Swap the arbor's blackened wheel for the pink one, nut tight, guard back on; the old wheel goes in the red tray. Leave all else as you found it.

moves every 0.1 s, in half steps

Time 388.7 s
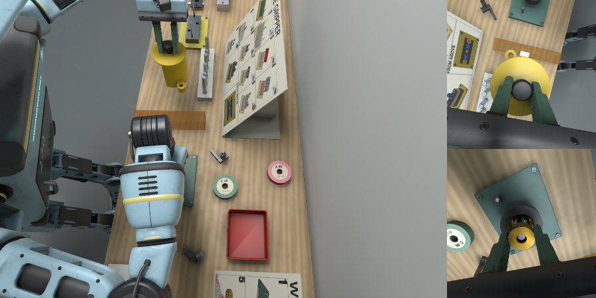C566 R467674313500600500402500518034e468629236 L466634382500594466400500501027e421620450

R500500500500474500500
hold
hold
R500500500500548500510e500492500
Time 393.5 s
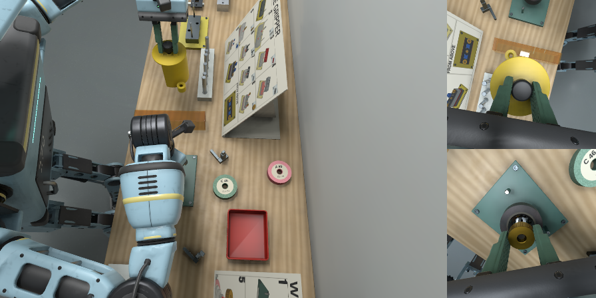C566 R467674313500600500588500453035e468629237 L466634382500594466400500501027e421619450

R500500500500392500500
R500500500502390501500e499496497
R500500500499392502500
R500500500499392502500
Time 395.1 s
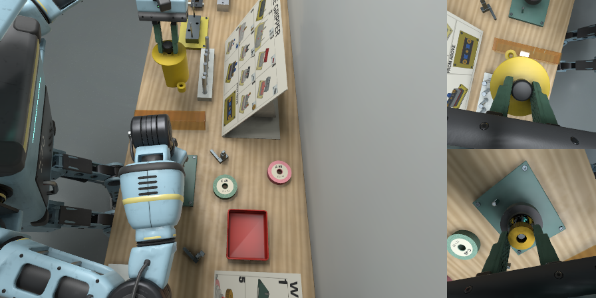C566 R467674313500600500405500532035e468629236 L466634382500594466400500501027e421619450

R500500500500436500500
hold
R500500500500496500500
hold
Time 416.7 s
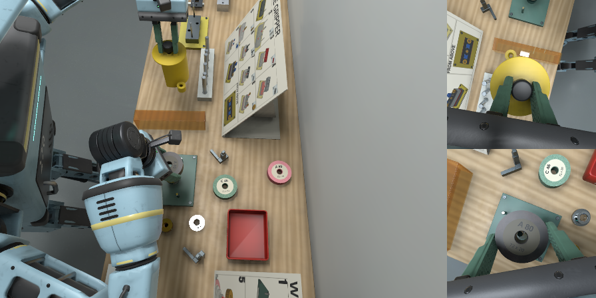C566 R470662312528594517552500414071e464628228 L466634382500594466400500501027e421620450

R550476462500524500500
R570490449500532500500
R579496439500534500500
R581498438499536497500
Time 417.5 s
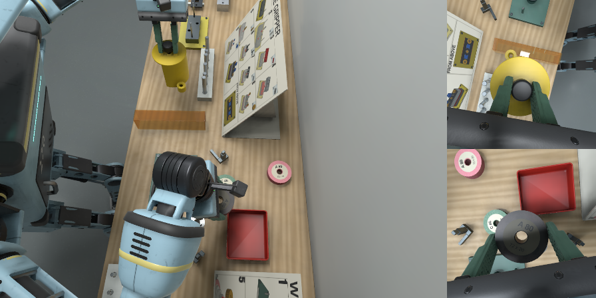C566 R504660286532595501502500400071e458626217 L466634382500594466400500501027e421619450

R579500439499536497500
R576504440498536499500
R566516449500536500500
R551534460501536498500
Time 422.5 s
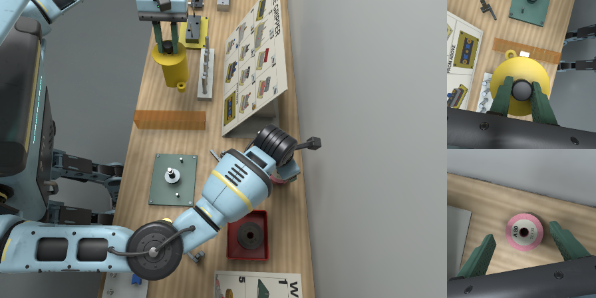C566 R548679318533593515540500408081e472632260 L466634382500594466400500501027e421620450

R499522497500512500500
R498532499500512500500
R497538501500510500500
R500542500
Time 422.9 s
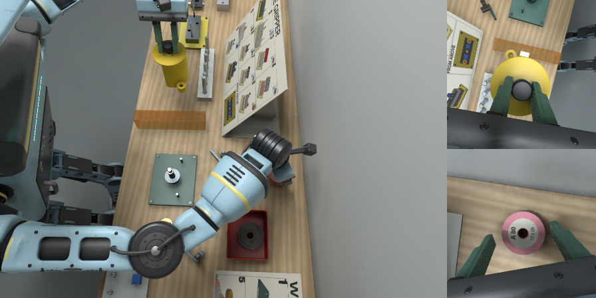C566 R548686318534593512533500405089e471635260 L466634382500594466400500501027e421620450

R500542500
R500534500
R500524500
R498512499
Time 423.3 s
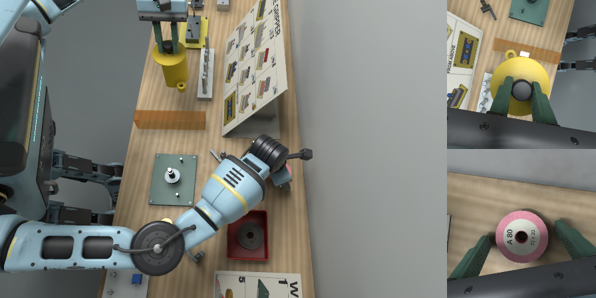C566 R548693318534593512533500405096e471639261 L466634382500594466400500501027e421620450

hold
hold
hold
R500500500500500500460
R500500500500500500460
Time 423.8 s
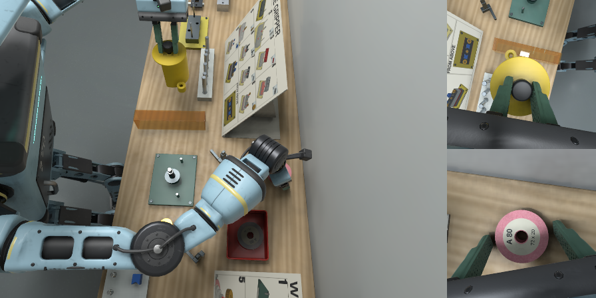C566 R548693318534593512533500405083e471639261 L466634382500594466400500501027e421620450

R500500500500500500460
R500500500500500500460
R500500500500500500490
R500500500500500500490
R500488500500500500490
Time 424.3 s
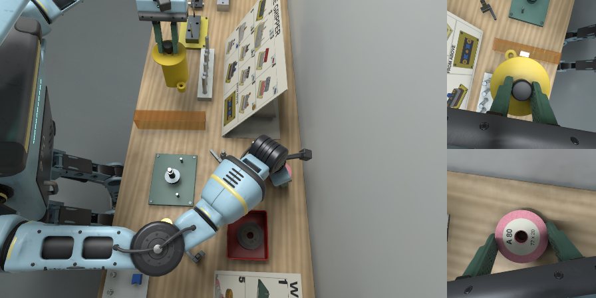C566 R548693318534593512533500405069e471639261 L466634382500594466400500501027e421620450

R500466500500498500500
R500436500500496500500
R500414500500496500500
R496400500500494500500
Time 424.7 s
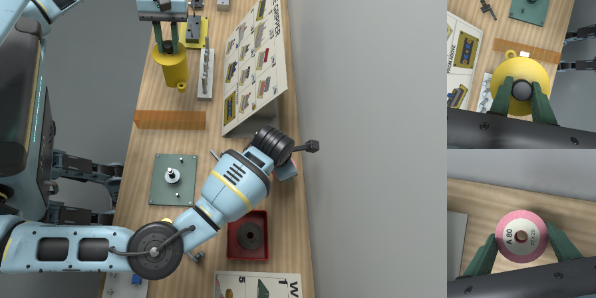C566 R548678318534593513535500406069e472633260 L466634382500594466400500501027e421620450

R487398501500494500500
R466410499500494500500
R435434495499492502500e495468448
R412462493499492502500
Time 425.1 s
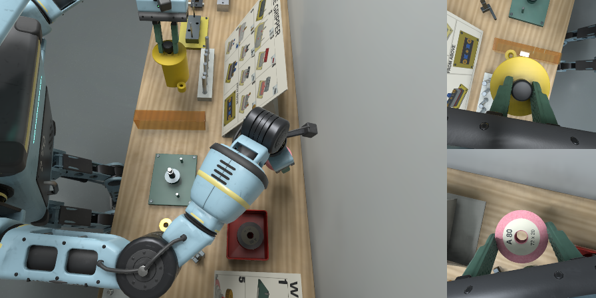C566 R538660318533593515540500409069e472625253 L466634382500594466400500501027e421620450

R399484494500494500500
R395500494500494500500
R396502495499494502500
R394502496499494502500
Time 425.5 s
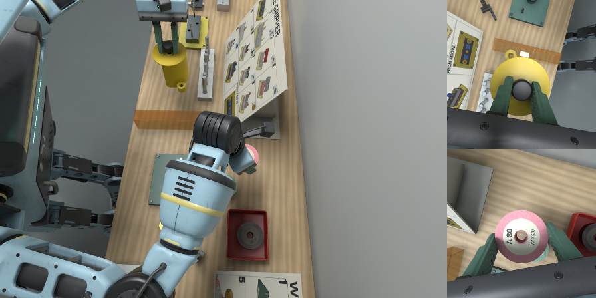C566 R515659316533593516545500410069e469625239 L466634382500594466400500501027e421620450

R394502496499494502500
R395502494499494502500
R395502494499494502500
R392502495499494502500e490498477
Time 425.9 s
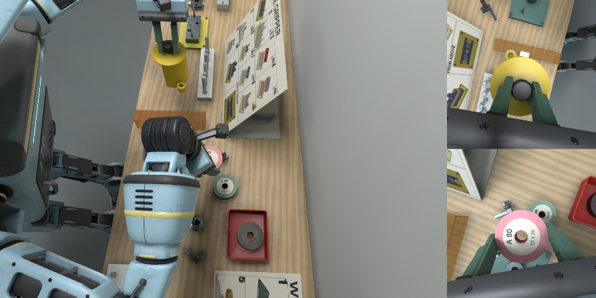C566 R492659315532593517549499413069e466626231 L466634382500594466400500501027e421620450

R394502496499494502500e493494484
R400508496499494502500e496500488
R409520496501496503500e497508497
R432528496501496503500
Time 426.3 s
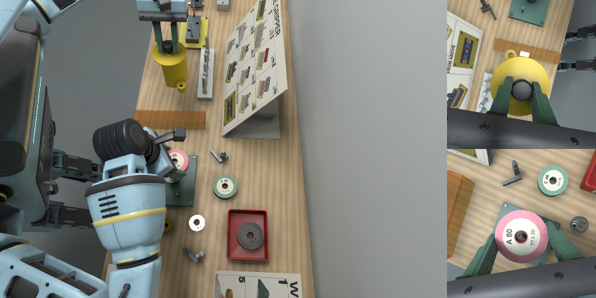C566 R471662314531593519552500415069e465626229 L466634382500594466400500501027e421620450

R461534499499496502500
R483530500
R493514501500498500500
hold
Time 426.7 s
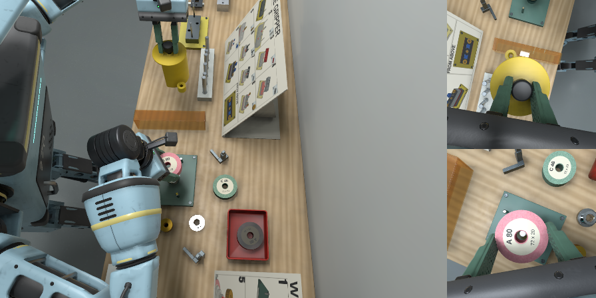C566 R468667313530593519554500416069e465630228 L466634382500594466400500501027e421620450

R500498500
hold
R500508500
R499520502
R499528502
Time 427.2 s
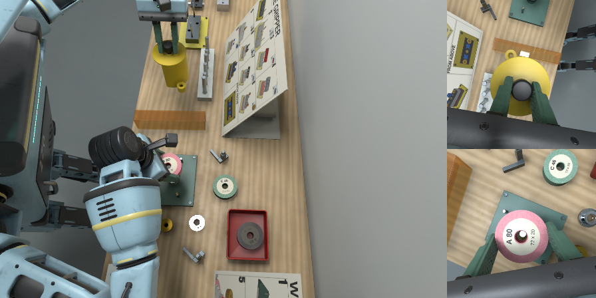C566 R468669314530593519554500416069e464631228 L466634382500594466400500501027e421620450

R500530500
R500530500
R500530500
R500530500
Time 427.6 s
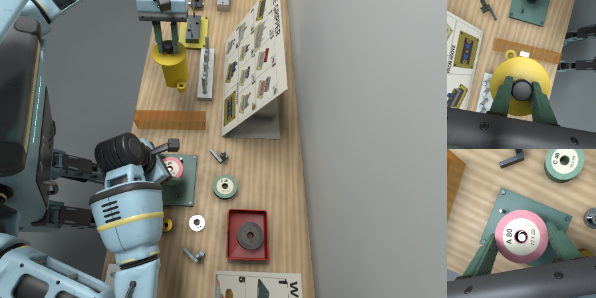C566 R468675313531593518554499416069e464635228 L466634382500594466400500501027e421620450

R499534502502500501500
R499530502
R499528502
R499522502
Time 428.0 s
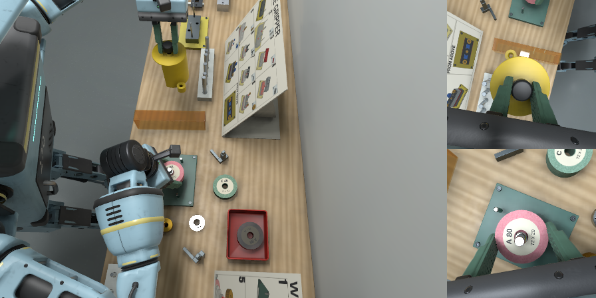C566 R468683313531593519554500416069e463639227 L466634382500594466400500501027e421620450

hold
hold
hold
R500500500500500500500
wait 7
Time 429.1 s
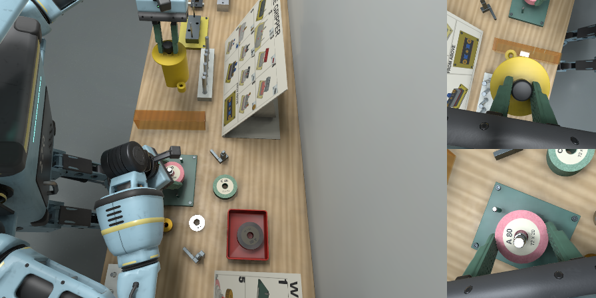C566 R468683313531593519553500416069e462640227 L466634382500594466400500501027e421620450

R500500500500500500516
hold
hold
hold
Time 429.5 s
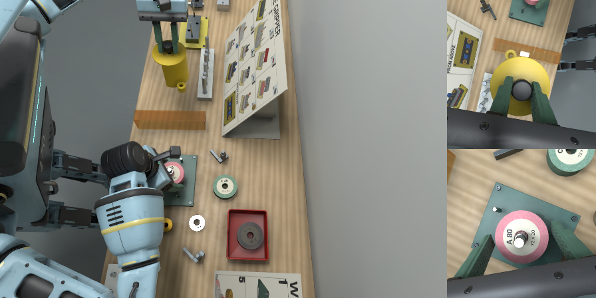C566 R468683313531593519553500416085e462640227 L466634382500594466400500501027e421620450

R500496500
R500476500499504502500
R501454498499508502500
R508432486499516502500
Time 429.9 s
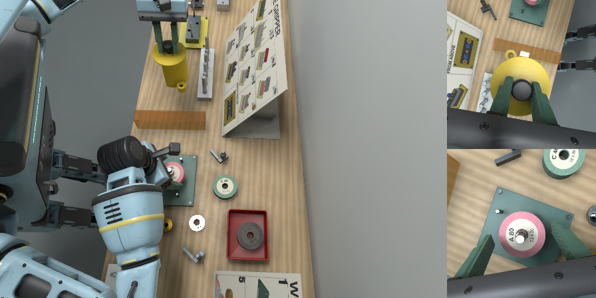C566 R468676313531594518550500413085e463637228 L466634382500594466400500501027e421620450

R517424468499522504500
R533448440499522504500
R544480418499522504500
R550502408499520504500e450492421
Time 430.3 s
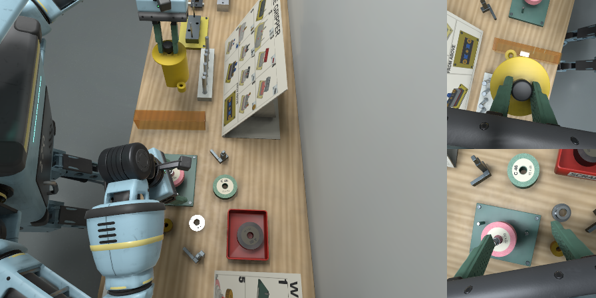C566 R476667299531595512534500406085e459631219 L466634382500594466400500501027e421620450

R549516410499518502500e447496429
R546530417499518502500e449504440
R538538431499518502500
R524540456499514502500
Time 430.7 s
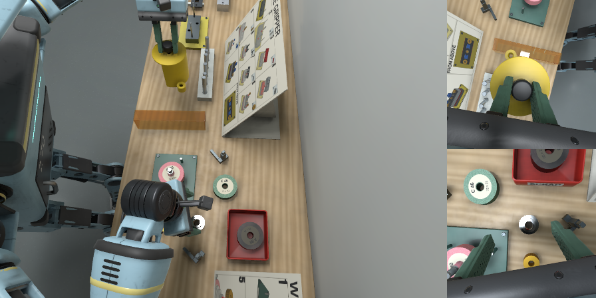C566 R486674282530595507521500402085e449631205 L466634382500594466400500501027e421619450

R508538480499510502500
R502520494
R501506498498502499500
hold
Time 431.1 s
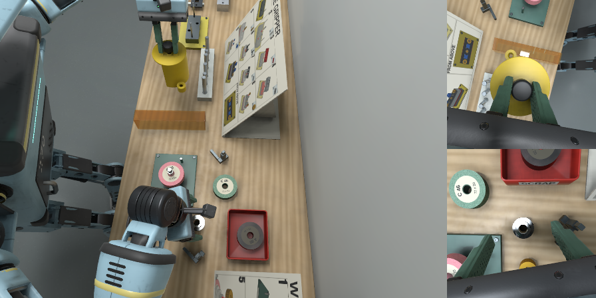C566 R486678280530595505518500402085e447633204 L466634382500594466400500501027e421619450

hold
R499518502500500500465
R499538502
R499548502
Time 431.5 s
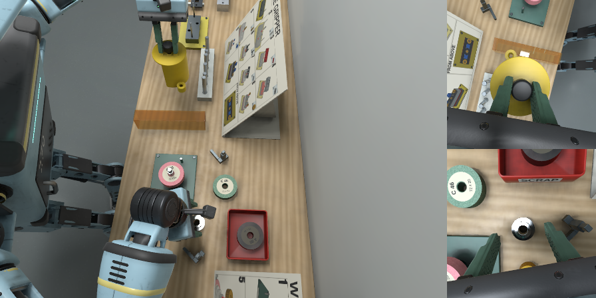C566 R486683281530595505518500402059e447635204 L466634382500594466400500501027e421619450

R499548502
R500540500
R500530500
R500516500
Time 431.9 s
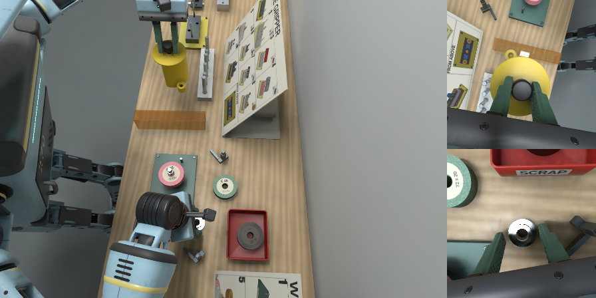C566 R486691281530595505518500402050e446639205 L466634382500594466400500501027e421619450

hold
hold
R500498500500500500460
R500498500500500500460
R500500500500500500460
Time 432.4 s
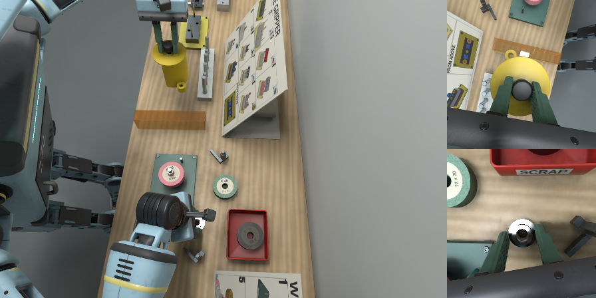C566 R486691281530595505518500402032e446639205 L466634382500594466400500501027e421619450

R500500500500500500468
R499498502
R499480502500498500500
R500456500500494500500
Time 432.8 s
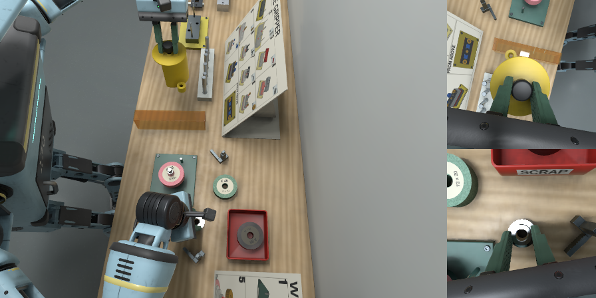C566 R486690281530595505519500402029e446639205 L466634382500594466400500501027e421619450

R498430499500488500500e501464492
R497414501500486500500
R492410514500484500500
R483416532500480500500
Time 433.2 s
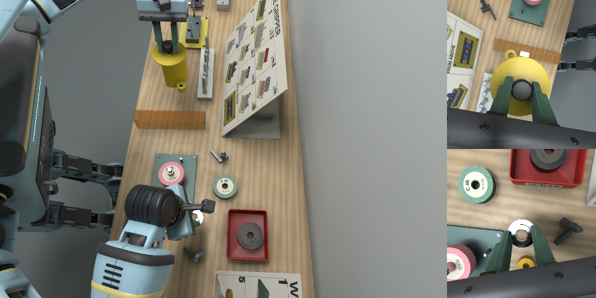C566 R485672282529595509528500404029e448631204 L466634382500594466400500501027e421620450

R472436553500480500500
R460460572500482500500
R454478583500482500500e551488561
R453490585500484500500e550490568
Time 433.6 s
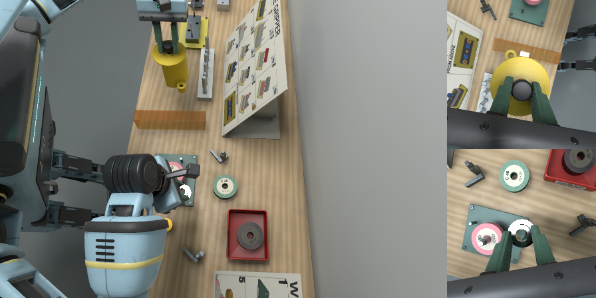C566 R477662297528595513542500409029e457627215 L466634382499594466400500501027e421620450

R456498582500486500500e547496571
R460504572500486500500
R472514549502488501500
R482520527502490501500
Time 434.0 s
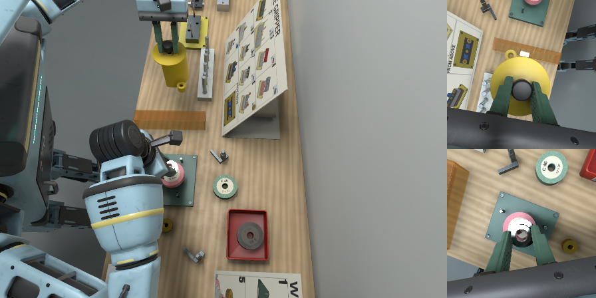C566 R468663312526595516551500414029e465628229 L466634382500594466400500501027e421620450

R494516510
R499506504500498500500
hold
hold
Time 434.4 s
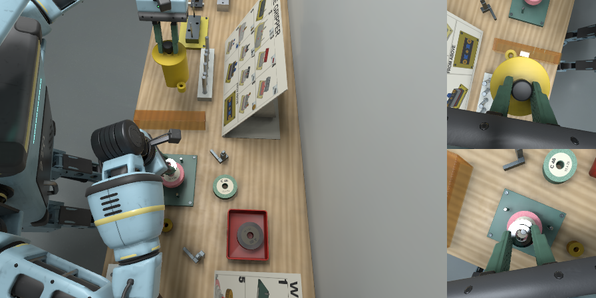C566 R467665314525595516554500416029e465629230 L466634382500594466400500501027e421620450

R499510497
R500522496
R501528498
R500526500
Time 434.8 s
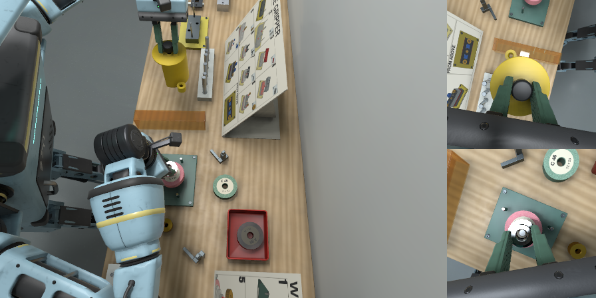C566 R468669313525595517554500416029e465631229 L466634382500594466400500501027e421620450

R498526499
R500526500
R500526500
R500522500
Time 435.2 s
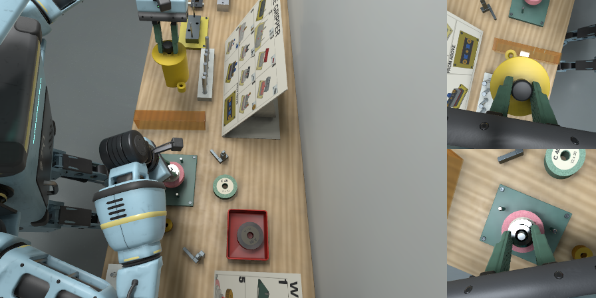C566 R467675313525595516554500416029e464635229 L466634382500594466400500501027e421620450

R500512500
hold
hold
R500502500500500500523
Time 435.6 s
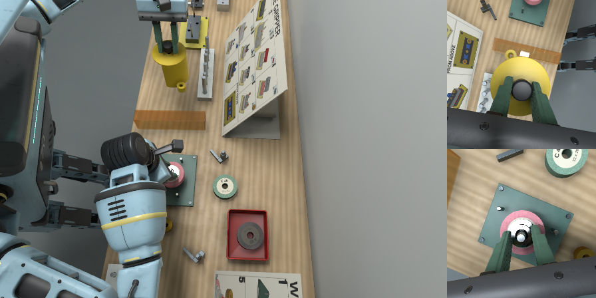C566 R467677313526595516554500416029e464636229 L466634382500594466400500501027e421620450

hold
hold
hold
R498494499498496499500
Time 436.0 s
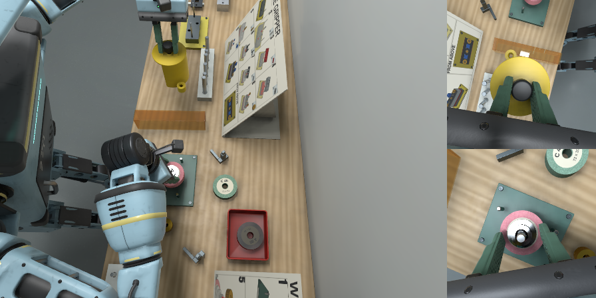C566 R468677313526595517554500416052e464636229 L466634382500594466400500501027e421620450

R498482499497488501500
R497472497495480502500
R497466490492474503500
R498466484491470505500e496470483
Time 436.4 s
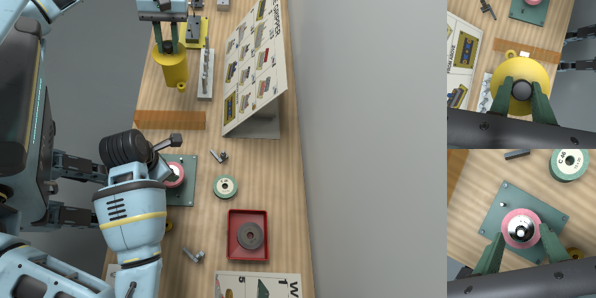C566 R467672312522596516565498424052e464632228 L466634382500594466400500501027e421620450

R496472477491468505500
R498480469491466505500
R496486462491466505500
R496494455491466505500
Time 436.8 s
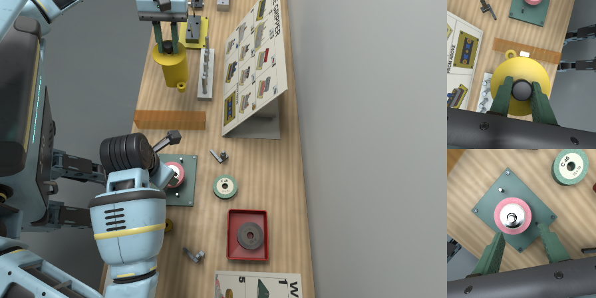C566 R466667306515598514582496443052e461628222 L466634382500594466400500501027e421620450

R495502448491466505500
R495508442491468505500
R495510442492468503500
R495512444492466503500
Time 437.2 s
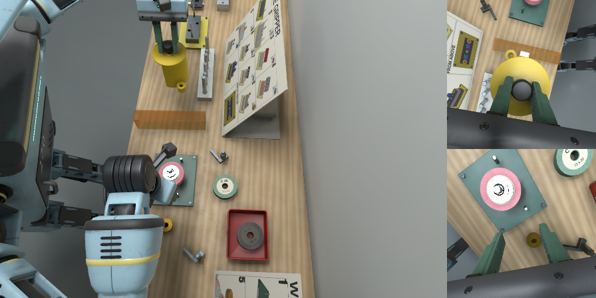C566 R466668293508599511594496466052e455628212 L466634382500594466400500501027e421620450

R495516444490466504500
R495522448490466504500
R498526458491468505500
R498530467491468505500
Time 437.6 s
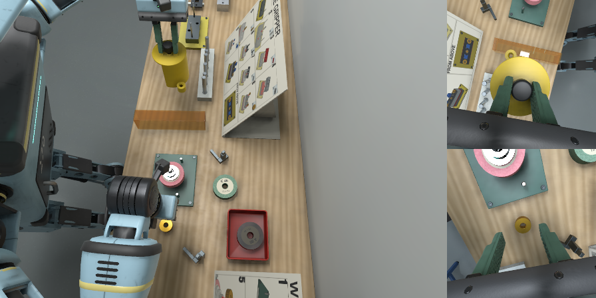C566 R465672282503600506600497492052e448630205 L466634382500594466400500501027e421620450

R498536478492470503500e491504494
R499534487492474503500
R499526493495480502500
R499516497497488501500
